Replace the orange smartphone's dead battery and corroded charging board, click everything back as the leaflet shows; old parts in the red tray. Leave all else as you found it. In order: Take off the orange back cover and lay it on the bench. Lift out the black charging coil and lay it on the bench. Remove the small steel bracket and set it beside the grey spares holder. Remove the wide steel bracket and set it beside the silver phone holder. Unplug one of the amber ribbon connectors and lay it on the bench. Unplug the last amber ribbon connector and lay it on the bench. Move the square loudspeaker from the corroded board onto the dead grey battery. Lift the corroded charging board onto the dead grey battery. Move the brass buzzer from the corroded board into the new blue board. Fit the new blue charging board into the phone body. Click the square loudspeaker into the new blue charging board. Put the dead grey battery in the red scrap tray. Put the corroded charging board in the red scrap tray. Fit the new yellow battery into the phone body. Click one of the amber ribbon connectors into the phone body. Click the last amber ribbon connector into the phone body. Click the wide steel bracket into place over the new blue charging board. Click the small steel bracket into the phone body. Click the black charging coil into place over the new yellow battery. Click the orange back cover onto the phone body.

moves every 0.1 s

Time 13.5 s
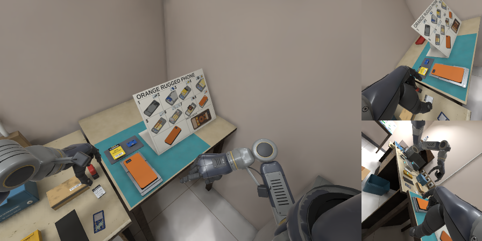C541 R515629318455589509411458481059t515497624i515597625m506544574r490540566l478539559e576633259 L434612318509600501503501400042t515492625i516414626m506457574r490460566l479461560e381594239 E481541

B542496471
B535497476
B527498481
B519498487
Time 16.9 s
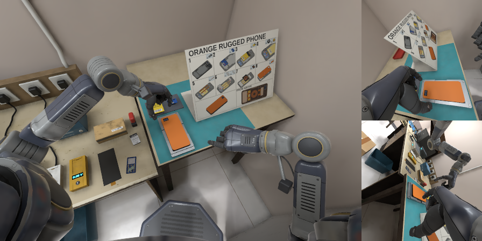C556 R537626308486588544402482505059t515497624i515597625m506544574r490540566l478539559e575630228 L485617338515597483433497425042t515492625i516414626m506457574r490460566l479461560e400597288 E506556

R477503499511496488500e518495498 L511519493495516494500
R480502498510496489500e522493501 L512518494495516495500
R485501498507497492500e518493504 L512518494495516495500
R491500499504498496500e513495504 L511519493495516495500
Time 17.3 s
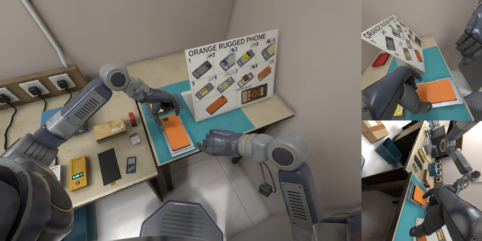C556 R529626309497583556400498498059t515497624i515597625m506544574r490540566l478539559e583627228 L490625335517594471417498444042t515492625i516414626m506457574r490460566l479461560e403601288 E506556

R496500499502499498500 L510517493496514495500
L509514495496512496500
L506510496497509497500
L504506497498505498500
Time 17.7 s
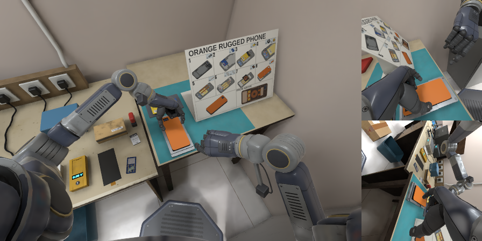C556 R528626309498582557400500497059t515497624i515597625m506544574r490540566l478539559e584627229 L494632332517591462408501461042t515492625i516414626m506457574r490460566l479461560e408604290 E506556

L502502498500502499500
L500500499500501500500
hold
hold
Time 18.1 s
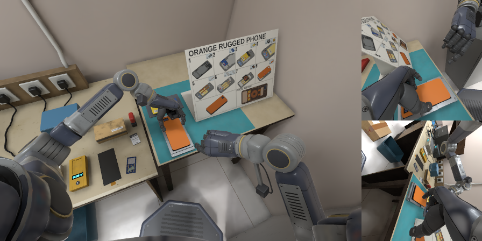C556 R528626309498582557400500497059t515497624i515597625m506544574r490540566l478539559e584627229 L494633332517590461407501463042t515492625i516414626m506457574r490460566l479461560e408604291 E506556

hold
hold
hold
R500500498
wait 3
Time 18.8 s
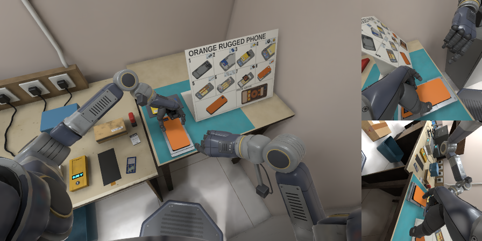C556 R528626308498582557400500497059t515497624i515597625m506544574r490540566l478539559e584627229 L494633332517590461407501463042t515492625i516414626m506457574r490460566l479461560e408604291 E506556

R494502501502498501500 L502506499t500498500i500503500
R487505503503495501500 L503513499t500492500i500508500m500500498r500500498l500500499e502502499
R479509507505492501500 L503515499t500497500i500503500m500500499r500500499l501500500
R471512509507489501500 L502512500t500502500i500498500m500499500r500500501
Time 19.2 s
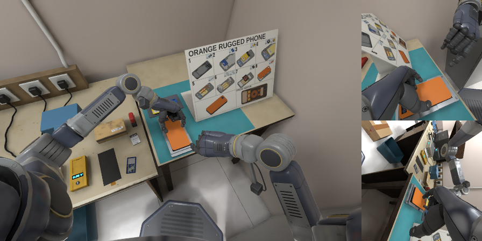C556 R522629311493579560401499490059t515497624i515597625m506544574r490540566l478539559e584627230 L495637332517590461407501463034t515487625i516420626m506457573r490460565l479461559e409605290 E506556

R466515511509487502500e491506509 L501507499m500500501r500500501l500500501
R465515512510486502500e486507509
R468514510508488502500e484507509
R473511508507490502500e484506507
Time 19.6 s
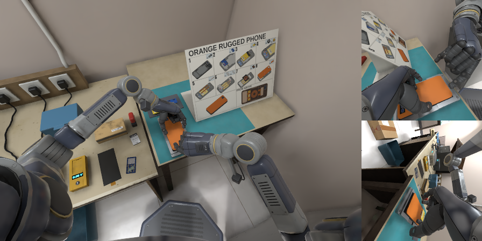C556 R507635316479571567404499471059t515497624i515597625m506544574r490540566l478539559e579629234 L495639332517590461407501463041t515492625i516415626m506457574r490460566l478461560e409606290 E506556

R481508506505492501500
R488505504503495501500
R494502501502498501500
hold
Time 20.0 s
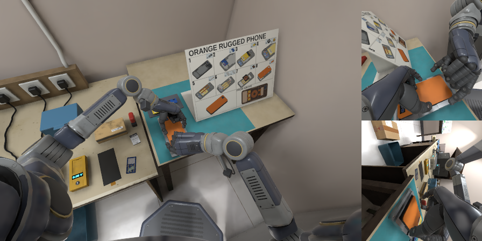C556 R501637318473567569407500463059t515497624i515597625m506544574r490540566l478539559e574631235 L495639332517590461407501463041t515492625i516415626m506457574r490460566l478461560e410606290 E506556

hold
hold
R499503504 L501504500
R497507510 L501507500
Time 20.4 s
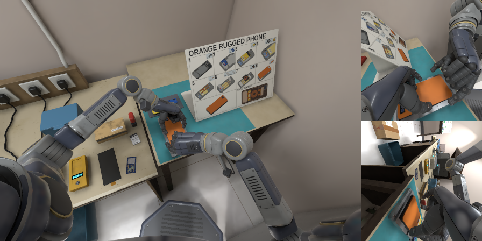C556 R500638319473567569407500463059t515497624i515597625m506544574r490540566l478539559e573631236 L495640333517590461407501463041t515492625i516415626m506457574r490460566l478461560e410606290 E506556

R494509513e482503506 L501507499
R493510514 L501504499
R495509511 L500503499
R497507507 L500503499
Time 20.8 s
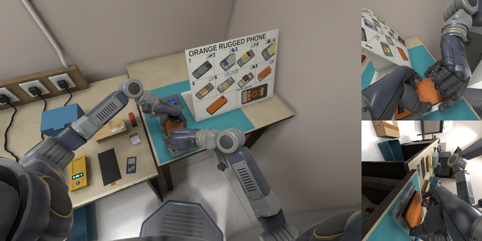C556 R498642325472567569407500463059t515497624i515597625m506544574r490540566l478539559e569632239 L496642332517590461407501463041t515492625i516415626m506457574r490460566l478461560e410607289 E506556

R499506505
R499505503 Li499500500
R499505502 Li499499500
R499505501
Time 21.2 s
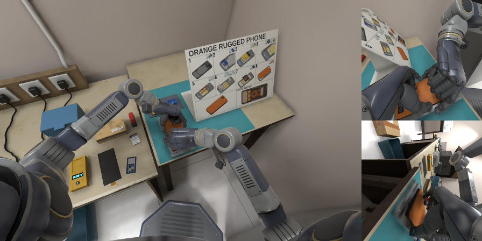C556 R497645327473567569407500463059t515497624i515597625m506544574r490540566l478539559e571631241 L496642333517590461407501463041t516492625i515415626m506457574r490460566l478461560e410607289 E506556

R500503501 Lt498499499
R500501500 Lt499497500i500503500l501500499
Lt500492500i501509500m500500497r500500498l501500498
Lt500488499i501513499r500500497l501500497
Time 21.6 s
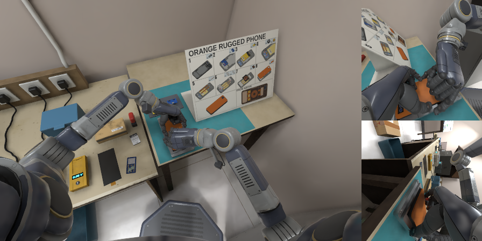C556 R497646328473567569407500463059t515497624i515597625m506544574r490540566l478539559e571631241 L496642333517590461407501463041t515492624i515415626m506457574r490460566l479461560e410607289 E506556

Rt500505500i500495500 Lt500490499i500510499m500500497r500500497
Rt500506500i500494500 Lt499491499i500510499m500500497r500500497l501500497
Rt500506500i500494500 Lm500500497r500500497
Rt500501500i500494500 L500501499m500500497r500500497l500500498
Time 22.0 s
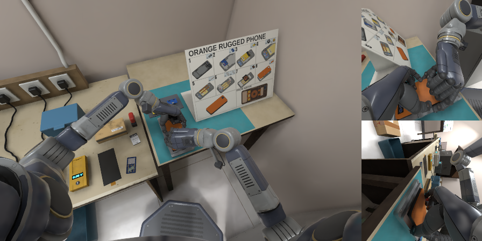C556 R497646328473567569407500463052t515501624i515591625m506544574r490540566l478539559e571631241 L496642333517590461407501463037t516489624i515418625m506456569r490460562l479461556e410607289 E506556

Ri500494500 Lm500500497r500500497l500500498
Ri500499500
Rt500507501i500496501m500500499 Lm500500497r500499497l500499498
Rt500513501i500492501m500500497r500500497l501501498
Rt500514500i500489500 Lm500500497l500499498
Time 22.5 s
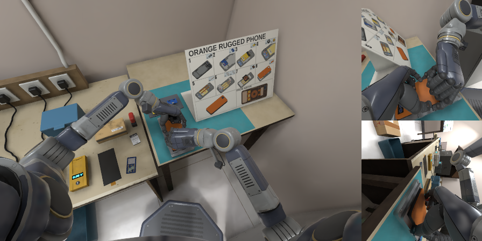C556 R497646328473567569407500463050t515501624i515589626m506544573r490540565l479539559e571631241 L496642333517590461407501463037t516489624i515418625m506456565r490459558l479460553e410607289 E506556

Rm500500497r500500497l501501497
Rt500512500i501489500m500500497r500500497l501500498 Lm500499498r499499499l500499499
Rm500500497r500500497l500500498
Ri501490500m500500497r500500497l500500498
Lm500499500r500499499l500499499
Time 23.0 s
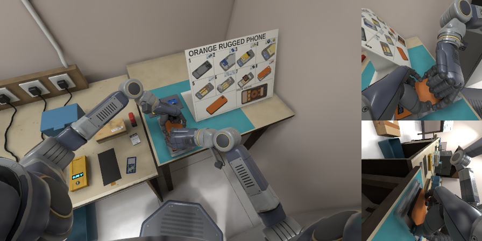C556 R497646328472567569407500463049t515502624i515588625m506544568r490540560l479540555e571631241 L496642333517590461407501463038t516489624i515418625m506455563r490458557l478458551e410607289 E506556

Rm500500497r500501497l500501498
Rt501524499i502478498l500501498
Rt502540495i503463494m500501497
Rt503550490i504453488r499501499l500501499
Rt503551489m500501498r499501499l500501499
Rt504552488i506453487
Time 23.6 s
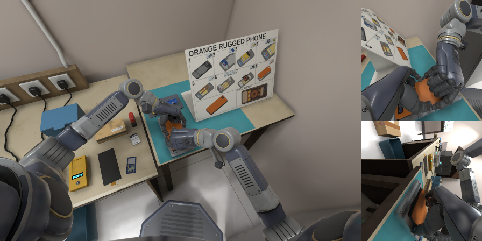C556 R497646328473567569407500463048t514503624i512587625m506545564r490542557l478542552e571631241 L496642333517590461407501463038t516489624i515418625m506455563r490458556l478458551e410607289 E506556

R500500499r500501499l500500499
R500501499i508452487m500500499r500501499
R499502499
R499503499
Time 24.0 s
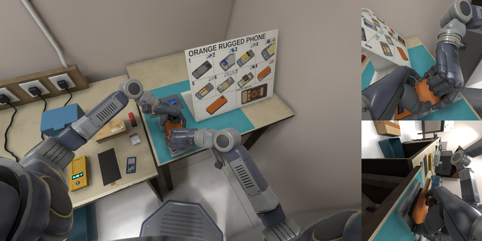C556 R497646328473566570407500463047t514504624i515588625m506545563r490543556l478542551e570632241 L496642333517590461407501463038t516490624i515418625m506455563r490458556l478458551e410607289 E506556

R499504498t504549489
R499505498
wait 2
Lt500487499i501512499l501501501
Lt501477497i502522496m500501501r500500501
L500500499t502469494i503530493
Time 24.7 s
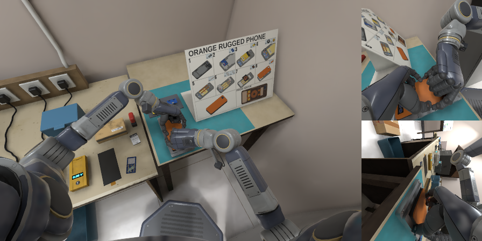C556 R497647328473566570407499464047t513504624i514588625m506545563r490543556l478542551e569632240 L496642333517590461407501463037t516490624i515419625m506455564r490458557l478459552e410607289 E506556

L500499499t502468494i503531493r500499500
L500498499m500500499
L500496499m500499499l500500499
L500495499
L500495499
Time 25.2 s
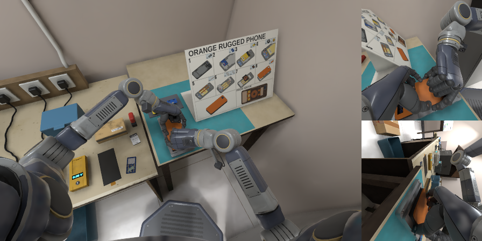C556 R497647328473566570407499464047t513504624i514588625m506545563r490543556l478542551e569632240 L496641333517590461407501463037t516489625i515419625m506455563r490457556l478459551e410607290 E506556

hold
Rt506549489
hold
hold
R499502498t503526498i502474498 Lt501474496i502525496r500500499
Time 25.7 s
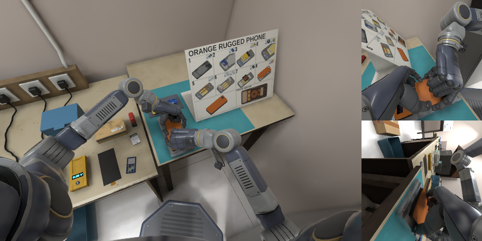C556 R497647328473566570407499464047t513504624i514588625m506545563r490543556l478542551e569632240 L496641333517590461407501463038t515489625i515419625m506455563r490457556l478459551e410607290 E506556

R499500498t499500500i500500501 Lt501478497i502520497
R499499499t500499500i500502500 Lt501482498i502517498
R500497498t499498500i500503500 Lt501484498i502515498
R501493496t499498500i500504500 Lt500486499i501513499
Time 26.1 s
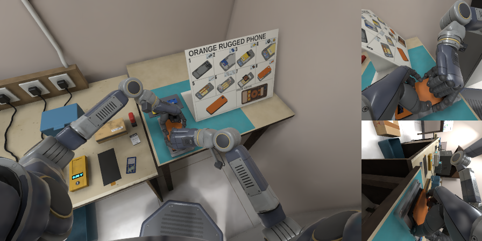C556 R497646327473567569407500463052t514500624i514590625m506545563r490543556l478542551e570632241 L496641332517590461407501463038t516489625i516419626m506455563r490457556l478459551e410607289 E506556

R503489493t500495500i500507500m500499503r500499502l500500501 Lt500487499i500512499
R505487490t501491500i500509500m500499507r500499504l500500503 Lt500488499i500511499
R507485487t502494500i501506500m500498507l500499504 L500498499t500489499
R510483483t501498500m500499507r500499506l501498506e500500489 L499494501t500490499i501510499
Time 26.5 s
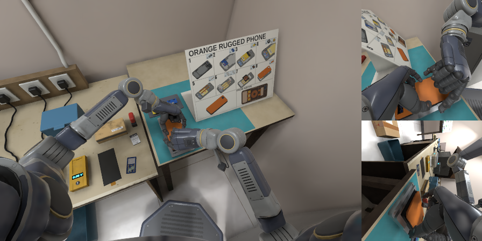C556 R499640324472567569407500463065t514492624i514600625m506544569r490542560l478541554e567632237 L496641332517590461407501463037t515489625i515418626m506455563r490457556l478459551e410607289 E506556

R513482481t501502500m500500505r500499505e520496493 L498489503
R516484480499500500500r500499505e528494495 L497488508501499500500
R516487483495502503500r500500502 L493490520500495500500
R516491488491504506500m500500501r500500502l500500501 L487493532500491500500
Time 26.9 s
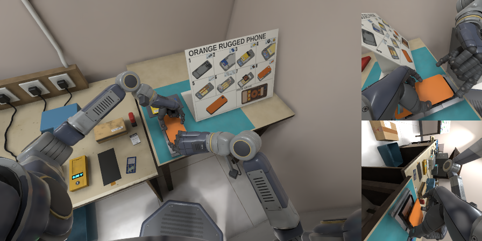C556 R505633316472568568407497465062t515494624i515600625m506543574r490540565l478540558e577630234 L494636338518591462408501460038t515489624i515418626m506455563r490457556l478459551e409604292 E506556

R515494493488506507500r500500501 L482496542500489500500e500488512
R514495495486507508500 L479499547500488500500e501486514
R515496496486507509500 L479499549500487500500e505487515
R516498496487506509500 L479500549501487500500e507488516
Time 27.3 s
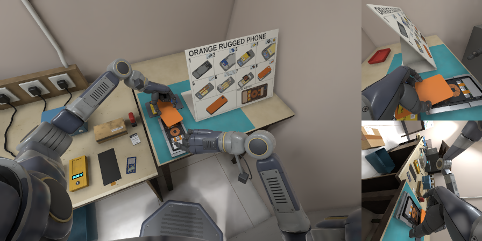C556 R512631313469577556405479476062t515494624i515600625m506543574r490540566l478539559e579629231 L486635358525590465417501444038t515489624i515418626m506455563r490457556l478459551e411599297 E506556

R517498496487506508500 L480499549501487500500
R518498496486507508500 L480499549501488501500
R518498496486507508500 L480499549500488501500t500491499i501509499
R518498497487507508500 L480500548500487500500
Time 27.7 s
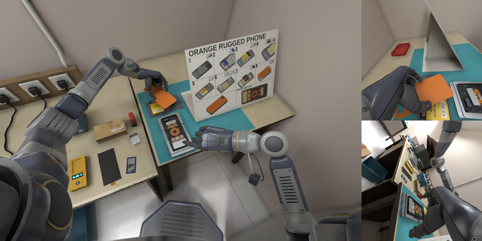C556 R518631312465582545407466490062t515494624i515600625m506543574r490540566l478539559e579629229 L478635377530590469427501431038t515489624i515418626m506455563r490457556l478459551e416593306 E506556

R518498496487507508500e506497495 L482500546501485500500
R517498496487507508500e513494495 L485499542501483501500
R515499496488506507500e510495496 L490499534501482501500
R513499497491505506500 L496499524501482501500
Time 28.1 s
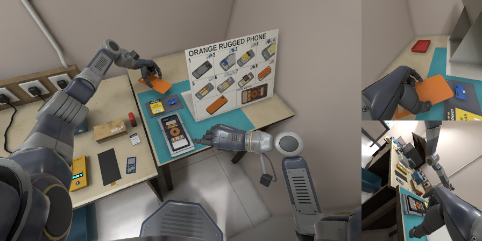C556 R525630310458585532411454507062t515494624i515600625m506543574r490540566l478539559e583627226 L471635397536590477445500416038t515489624i516419626m506455563r490457556l478459551e424586313 E506556

R509499498494503504500 L501500515501481500500
R505500498496502503500 L505500509501481500500e490504494
R502500498 L506500505501481500500
L507500502500481500500
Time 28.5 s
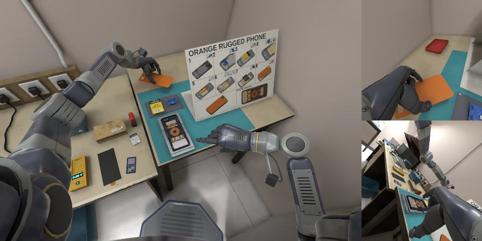C556 R529630309454585526415450515062t515494624i515600625m506543574r490540566l478539559e583627224 L472636405541590488471501404038t515489624i516418626m506455563r490457556l478459551e420588311 E506556

L508502500500481500500
L508505500500483500500
L506514500500488500500
L506522500500493500500
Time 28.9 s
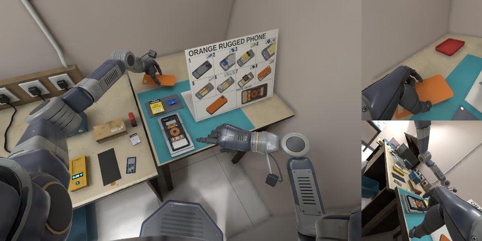C556 R529630309454585526415450515062t515494624i515600625m506543574r490540566l478539559e583627225 L475639406543590500498501400038t515489624i516418626m506455563r490457556l478459551e418589309 E506556

L504522500
L501516500
L500510499
L500505498
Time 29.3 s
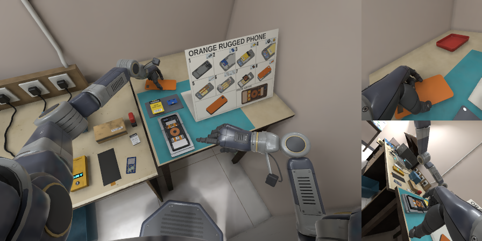C556 R529630309454585526415450515062t515494624i515600625m506543574r490540566l478539559e583627225 L476647406543590501500500400038t515489624i516418626m506455563r490457556l478459551e421593308 E506556

hold
hold
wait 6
L501498499t500494500i500505500m500501503r500501502l500501501
L501497499t500499500i499500500m500501506r500501504l501501505
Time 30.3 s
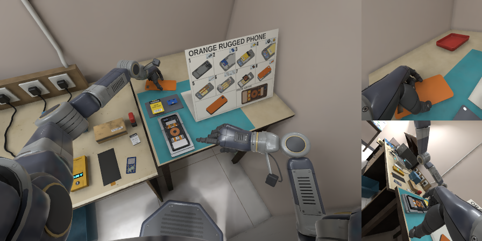C556 R529630309454585526415450515062t515494624i515600625m506543574r490540566l478539559e583627225 L476647406543590501500501400037t515489624i516418626m506455564r490458557l478459551e421593308 E506556

L500495499t500502500i500497500m500503509r500502509l500501506
L499493499t500503500i500496500m500501508r500501505l501501505e498495502
L499492499m500500506l500500502e497494502
Lr500500502l500500502
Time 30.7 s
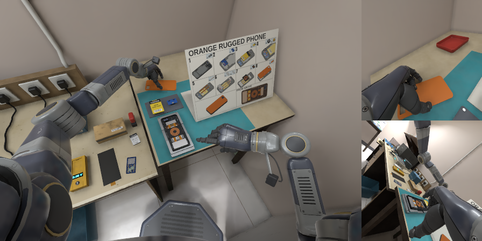C556 R529630309454585526415450515062t515494624i515600625m506543574r490540566l478539559e583627225 L476644406543590501501501400041t515492624i515415626m506457574r490459563l478460557e420591309 E506556

L501498498l500500502
hold
Lr500500502
Lr500501501l501500501
Rt517510502i501508498m500500506r500500501
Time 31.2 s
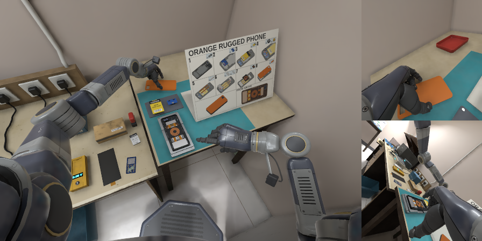C556 R529630309454585526415450515062t515494624i515600625m506543574r490540566l478539559e583627225 L476644406543590501500501400042t515492624i515414626m506456574r490460566l479460559e420591309 E506556

Rt547537495i504521491m499511531r500500517l501499507
Rt558565478i509536479m497553551r497526548l497508531
Rt539583459i509534476m498597530r493578547l487542544
Rt499578454i508521483m500599496r493598517l479576524
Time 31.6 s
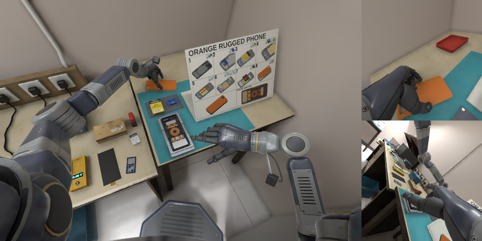C556 R529630309454585526415450515043t579566597i524637604m503613626r485585621l471559600e583627225 L476644406543590501500501400042t515492624i515414626m506456574r490460566l479460559e420591309 E506556

Rt481551468i504508492r496577488l481571500 Ll500501500
Rt485521488i502504496m501514491l491537489
Rt495502501i497492508m500493506r500510492l498509494
Rt496486510i491463525m499453521r501481512l500496503
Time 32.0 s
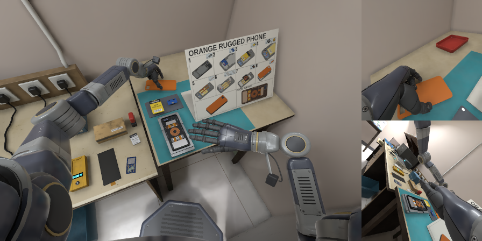C556 R529630309454585526415450515026t561599578i525638604m504643612r483640602l457614593e583627225 L476644406543590501500501400042t515492624i515414626m506456574r490460566l479461559e420591309 E506556

Rt487473513i491430529m500412500r504429513l507466511
Rt475460507i495421517m502408464r506404480l517432494
Rt468458495i499440502m502441453r506424454l518433468
Rt476469492i500471496r503468452l508459457
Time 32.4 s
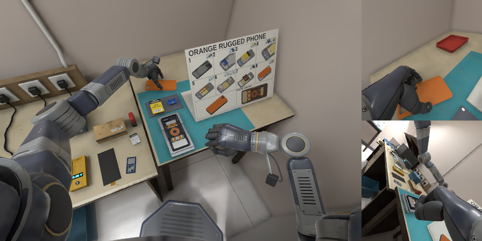C556 R529630309454585526415450515000t537564587i517559628m506546588r489545591l473550591e583627225 L476644406543590501500501400042t515492624i515414626m506456574r490460566l479461559e420591309 E506556

Rt485481496l505488473
Rt493495496i500496499m500499494r500500492l504499492
R499500499t497498498m500500495r500500497l501500496 L500498499t500496500i500503500
R494502502499501501500t499499498 L500491496t500495500i500504500
